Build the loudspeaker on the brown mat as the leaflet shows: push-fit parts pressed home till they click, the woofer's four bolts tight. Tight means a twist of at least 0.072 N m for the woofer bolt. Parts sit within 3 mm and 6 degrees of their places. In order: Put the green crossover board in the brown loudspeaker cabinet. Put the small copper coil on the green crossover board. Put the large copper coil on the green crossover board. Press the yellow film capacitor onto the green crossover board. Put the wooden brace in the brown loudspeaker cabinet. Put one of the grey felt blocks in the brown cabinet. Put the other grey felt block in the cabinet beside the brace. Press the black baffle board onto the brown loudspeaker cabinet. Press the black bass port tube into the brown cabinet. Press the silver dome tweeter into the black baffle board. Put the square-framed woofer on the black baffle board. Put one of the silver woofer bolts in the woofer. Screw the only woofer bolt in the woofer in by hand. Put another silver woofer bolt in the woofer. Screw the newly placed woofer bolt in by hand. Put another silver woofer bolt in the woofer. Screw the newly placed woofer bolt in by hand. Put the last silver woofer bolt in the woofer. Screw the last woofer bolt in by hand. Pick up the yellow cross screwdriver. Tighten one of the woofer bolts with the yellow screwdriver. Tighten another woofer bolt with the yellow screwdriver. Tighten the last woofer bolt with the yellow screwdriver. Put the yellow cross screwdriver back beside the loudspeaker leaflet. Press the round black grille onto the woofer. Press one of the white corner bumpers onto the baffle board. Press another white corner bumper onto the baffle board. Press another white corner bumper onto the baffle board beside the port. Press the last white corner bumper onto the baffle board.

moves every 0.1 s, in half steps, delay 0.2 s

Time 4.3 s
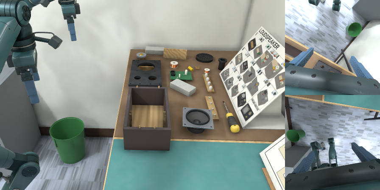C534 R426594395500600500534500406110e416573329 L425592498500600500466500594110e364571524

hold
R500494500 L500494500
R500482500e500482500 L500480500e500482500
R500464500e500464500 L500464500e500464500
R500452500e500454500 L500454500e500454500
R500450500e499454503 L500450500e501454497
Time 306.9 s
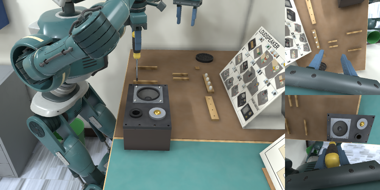C534 R495587456500600501538501408029e477549384 L546586515501600499409501541052e515565575

hold
hold
hold
R505500497
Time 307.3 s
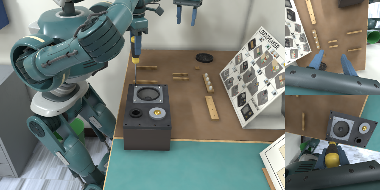C534 R495592456500600500542500409029e478550383 L546586515501600499409501541052e515565575

R510502498
R508502498
hold
R500500500
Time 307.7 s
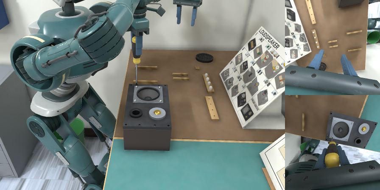C534 R497592456500600500542500409029e479551383 L546586515501600499409501541052e515565575

hold
hold
R497502508
R495502513
R496502511
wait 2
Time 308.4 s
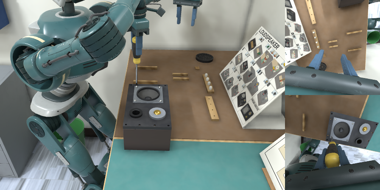C534 R496593457500600500542500409029e479551385 L546586515501600499409501541052e515565575

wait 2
R500500500
R500502500
hold
R500504500
R500506500
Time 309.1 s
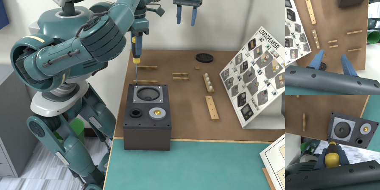C534 R496593457500600500542500409029e479551385 L546586515501600499409501541052e515565575

R500506500
R500506500
R500508500
R500500500
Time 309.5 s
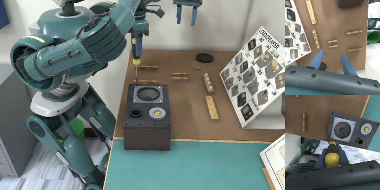C534 R496594458500600500542500409029e480552384 L546586515501600499409501541052e515565575

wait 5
R499500498
R499502498
R499504498
hold
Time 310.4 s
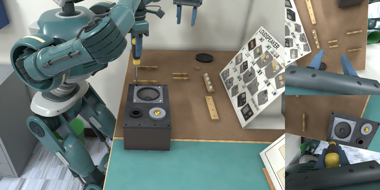C534 R496594458500600501542501409029e480552384 L546586515501600499409501541052e515565575

R500508500498506501500
R499508498498542501500
R499508498499582503500
R499508498499600503500e478468501
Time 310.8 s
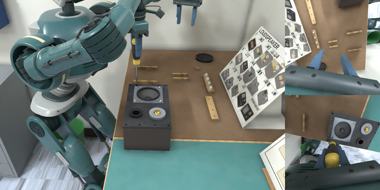C534 R496594458500600501536500407029e479551384 L546586515501600499409501541052e515565575

R497508499499602503500e477464502
R497508499499604503500e476464505
R496510500499604503500e477466507
R496510500499604503500e475466507
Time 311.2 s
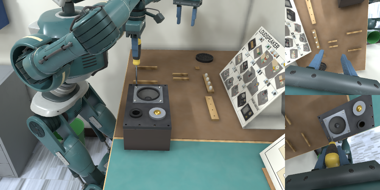C534 R496594457500600501456501410029e474543384 L546586515501600499409501541052e515565575

R496508502499604503500e474466510
R498508501499604503500e475466512
R498508501499606503500e474464515
R496508502499604503500e471464518
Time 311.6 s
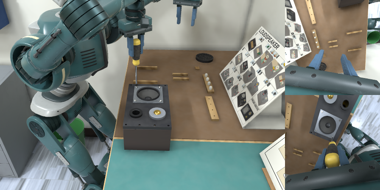C534 R495595457501600501409501458029e468535386 L546586515501600499409501541052e515565574

R496508502499604503500e470464521
R496508502499604503500e469466523
R499510503500604504500e469466528
R499510503500604504500
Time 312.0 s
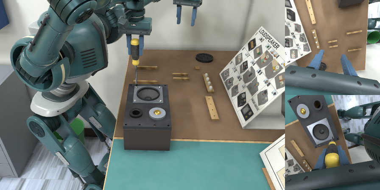C534 R495594457501600501406501534029e461527390 L546586515501600499409501541052e515565575

R497510504499604503500
R497510504499604503500
R499510503500604504500
R501510502500606504500e480482527
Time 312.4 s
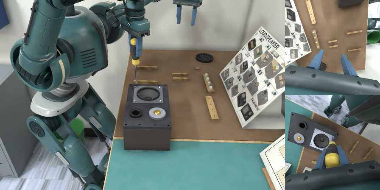C534 R495594458501600500456500590029e453520397 L546586515501600499409501541052e515565575

R499510503501604502500e493492514
R498510501501604502500e502500504
R500510500501600502500e508506498
R500500500500464500500e500500500
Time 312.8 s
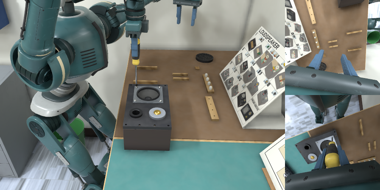C534 R495594458502600500531499595029e450518401 L546586515501600499409501541052e515565575

hold
R500500500
R500500500500494500500
hold
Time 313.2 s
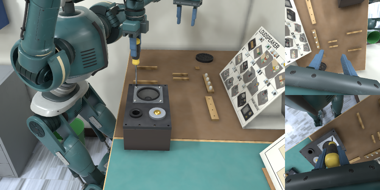C534 R495594458501600500525499597029e450518401 L546586515501600499409501541052e515565575

R500500500500504500500
R500498500500514500500e508506494
R500496500500518500500
R502494499e506504493
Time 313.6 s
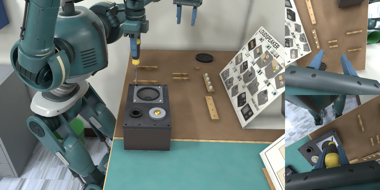C534 R495594458501600500528499596029e451518400 L546586515501600499409501541052e515565575

R500492500
R500490500
R500492500
hold
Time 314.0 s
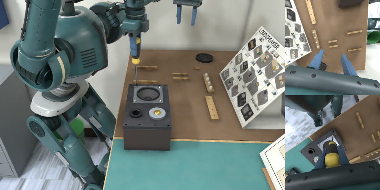C534 R496593458501600500534499594029e451518399 L546586515501600499409501541052e515565575

R501498502
hold
R500500500
R499488498
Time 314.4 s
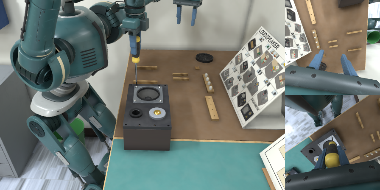C534 R496592458501600500534499594029e451518399 L546586515501600499409501541052e515565575

R500464500
R503454496500486500500
R510466489500456500500
R517482481500428500500
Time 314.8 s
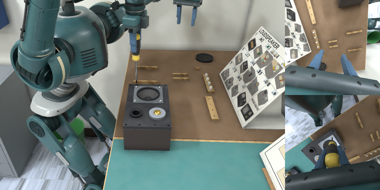C534 R496586458501600500531499595029e450518398 L546586515501600499409501541052e515565575

R523498478499414498500e535530466
R524506476499406498500e537534465
R524508476500402500500e537540465
R524508476500402500500e535542466
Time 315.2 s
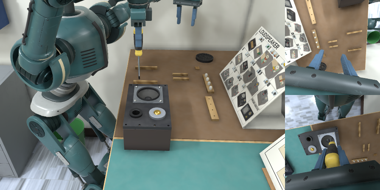C534 R500584454501600500479500598029e457524391 L546586515501600499409501541052e515565575

R524508476499402498500e534542469
R522506476499402498500e531540472
R522508476500402500500e528540476
R524508476500402500500e527540477
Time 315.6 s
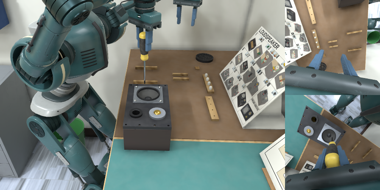C534 R505586448501600500419501558029e464534384 L546586515501600499409501541052e515565575

R524508476500402500500e525540477 L500500500
R522508476500402500500e522540481
R522508476500402500500e519538484
R524508476499402498500
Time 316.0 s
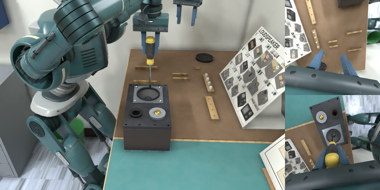C534 R510588442500600500402500479029e470542379 L546586515501600499409501541052e515565575

R524508476499402498500
R522508476500404500500
R523508478500404500500e514530491
R519506480500414500500e510524493
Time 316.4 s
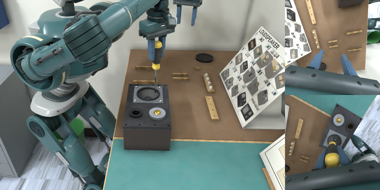C534 R515590438500600500434500425029e474551376 L546586515501600499409501541052e515565575

R515504484500436500500e506518495
R511504490500460500500
R505502496499482498500
hold
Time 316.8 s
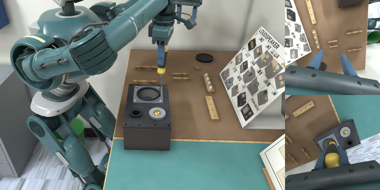C534 R519591434499600500486500401029e475555375 L546586515501600499409501541052e515565575

R500498500500500500500
hold
hold
R498500501
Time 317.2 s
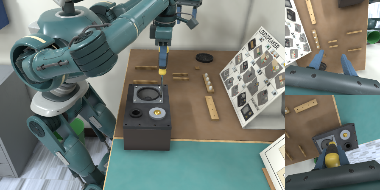C534 R519591433500600500488500401029e475555375 L546586515501600499409501541052e515565575

R497500499
hold
R498502496
R498504496
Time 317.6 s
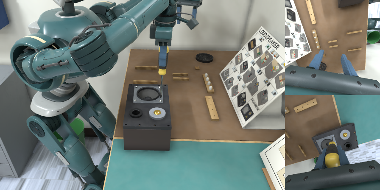C534 R519591433500600500488500401029e475555374 L546586515501600499409501541052e515565575

R499506498
R498508501
R498508501
R500508500
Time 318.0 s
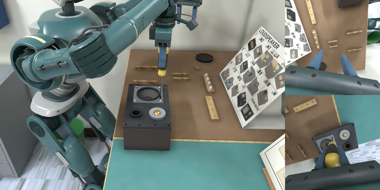C534 R518593433500600500488500401029e475556374 L546586515501600499409501541052e515565575

R502508499
R500506500
R500506500
R500508500
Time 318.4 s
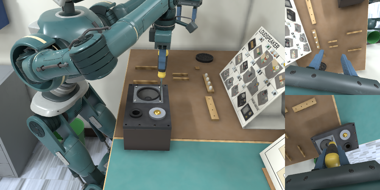C534 R518594433500600500488500401029e475557373 L546586515501600499409501541052e515565575

R500510500
R500500500
hold
hold
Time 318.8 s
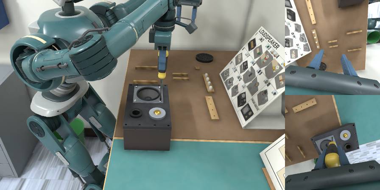C534 R518595433500600500488500401029e475557373 L546586515501600499409501541052e515565575

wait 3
R498498501
R498494501
R498492501
R500490500
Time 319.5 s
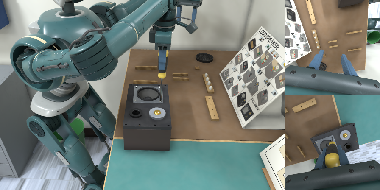C534 R518594433500600500488500401029e475557373 L546586515501600499409501541052e515565575

R502492499
R500494500
R500498500
hold
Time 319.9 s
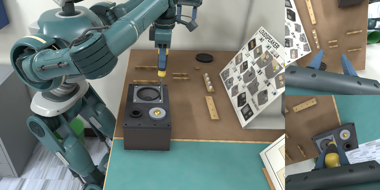C534 R518593433500600500488500401029e475556374 L546586515501600499409501541052e515565575

hold
R500484500e493482503
R496470500e486466507
R485478501e482472500
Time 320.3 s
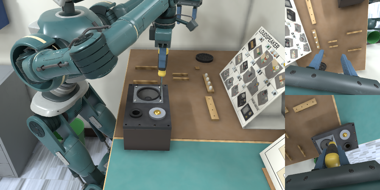C534 R518591433500600500488500401029e475555374 L546586515501600499409501541052e515565575

R475498498
R472512498500498500500
R478516499
R487510501
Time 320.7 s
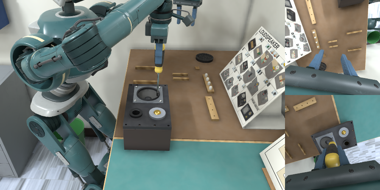C534 R514590433500600500489500401029e471552373 L546586515501600499409501541052e515565575

hold
R500500500
hold
R502500499
R513500500
R525502502
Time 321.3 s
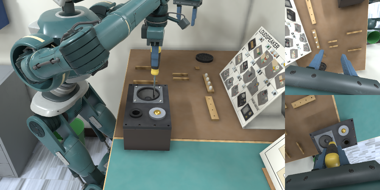C534 R512591433500600500489500401029e471552372 L546586515501600499409501541052e515565575

R529502500
R524502500
hold
R504500500
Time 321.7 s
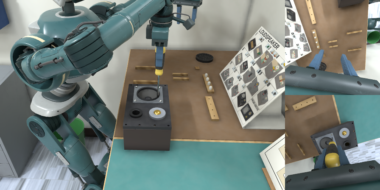C534 R517592433500600500489500401029e474553374 L546586515501600499409501541052e515565575

hold
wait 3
R498500501
hold
R500502500
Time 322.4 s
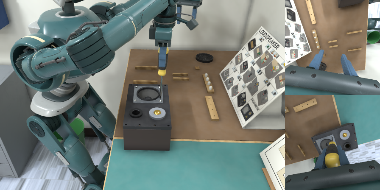C534 R518592433500600500489500401029e474553374 L546586515501600499409501541052e515565575

R500504500
R500506500
R500508500
R500508500
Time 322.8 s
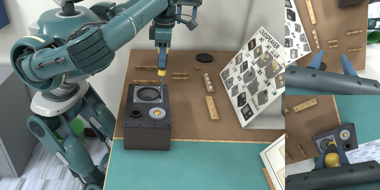C534 R518593433500600500489500401029e474554374 L546586515501600499409501541052e515565575

R500506500
R500506500
R500506500
R500508500
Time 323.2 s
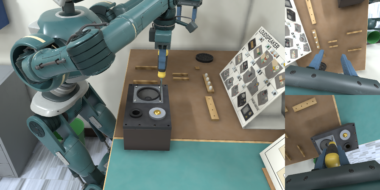C534 R518594433500600500489500401029e474554374 L546586515501600499409501541052e515565575

R500510500
R500500500
hold
hold
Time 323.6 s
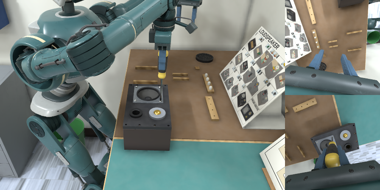C534 R518595433501600500489500401029e474555373 L546586515501600499409501541052e515565575

R498500501500500500500
hold
hold
R500498500
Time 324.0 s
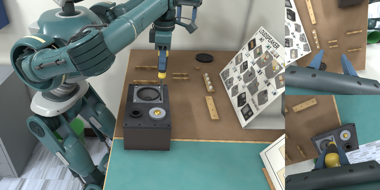C534 R518595433501600500489500401029e474554373 L546586515501600499409501541052e515565575

R500494500
R498492501
R500490500
R500490500
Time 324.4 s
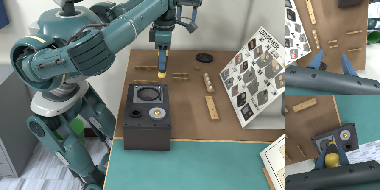C534 R518594433500600500489500401029e474554374 L546586515501600499409501541052e515565575

hold
hold
hold
R500484500
R497470499
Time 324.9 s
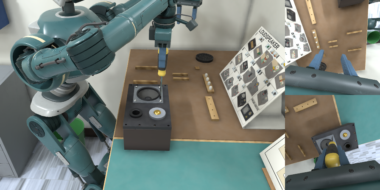C534 R518592433500600500489500401029e474554374 L546586515501600499409501541052e515565575

R487480500
R475498498
R472512498
R478516499
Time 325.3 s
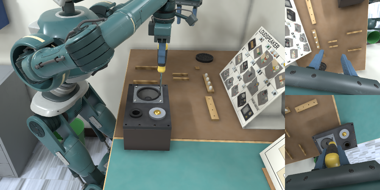C534 R516589433500600500489500401029e472552373 L546586515501600499409501541052e515565575

R487510500
R496504500
R500500500
hold
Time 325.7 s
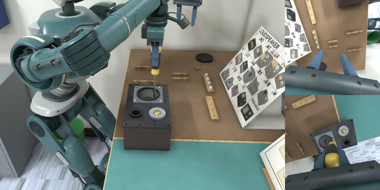C534 R512591433500600500489500401029e471553371 L546586515501600499409501541052e515565575

R503500501
R513500500
R524500500
R529502500
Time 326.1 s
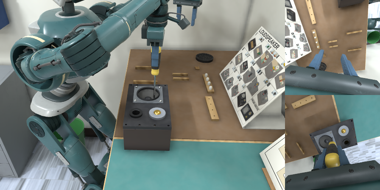C534 R513591433500600500489500401029e472553372 L546586515501600499409501541052e515565575

R522502501
R513500500
hold
R500500500
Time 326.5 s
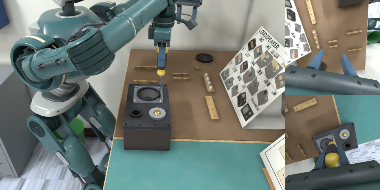C534 R518592433500600500489500401029e474554374 L546586515501600499409501541052e515565575

hold
R500500500500502500500
hold
hold
R500502500
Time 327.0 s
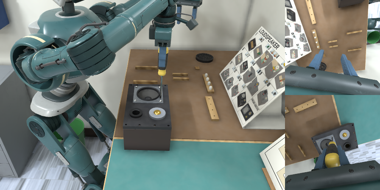C534 R518592433500600500488500401029e474554374 L546586515501600499409501541052e515565575

hold
R500504500
R498506501
R498508501
R500506500
